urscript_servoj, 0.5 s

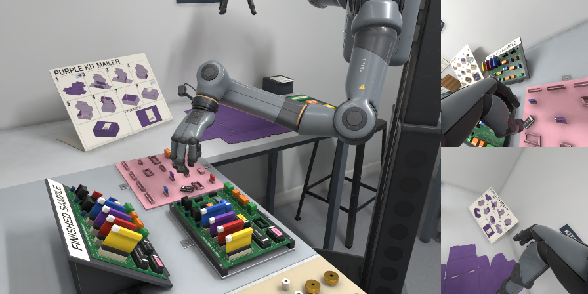R joints 49 74 -17 116 -110 93 -136, 508 -196 1239, 0 0 -100, 100 0 0, 96, tips 17 -13 122, 29 106 123, 6 107 125, -18 107 121. L joints -2 31 -5 107 -9 -99 87, 468 464 933, 2 4 -100, -16 -99 -4, 25, tips 17 -24 124, 25 -65 125, 6 -66 125, -13 -40 66. Torso joints 755. Base. Camera 159 1225 1342, 26 -88 -41, -96 -28 0
servoj([0.8616, 1.2912, -0.3053, 2.0301, -1.9133, 1.6249, -2.3783]) # right
rq_move(0) # right
set_thumb([0.017, -0.013, 0.122]) # right
set_index([0.029, 0.106, 0.123]) # right
set_middle([0.006, 0.107, 0.125]) # right
set_ring([-0.018, 0.107, 0.121]) # right
servoj([-0.0285, 0.5398, -0.0931, 1.8678, -0.1514, -1.7341, 1.5106]) # left
rq_move(188) # left
set_thumb([0.017, -0.024, 0.124]) # left
set_index([0.025, -0.065, 0.125]) # left
set_middle([0.006, -0.066, 0.125]) # left
set_ring([-0.013, -0.040, 0.066]) # left
set_torso([0.755])
set_base([0.000, 0.000, 0.0000])

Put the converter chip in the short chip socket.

servoj([0.0272, 0.4822, -0.1080, 1.7621, -0.2151, -1.7954, 1.6346]) # left
rq_move(200) # left
set_thumb([0.017, -0.028, 0.124]) # left
set_index([0.025, -0.064, 0.124]) # left
set_middle([0.006, -0.064, 0.124]) # left
set_ring([-0.013, -0.040, 0.067]) # left
set_base([0.000, 0.000, 0.0002])
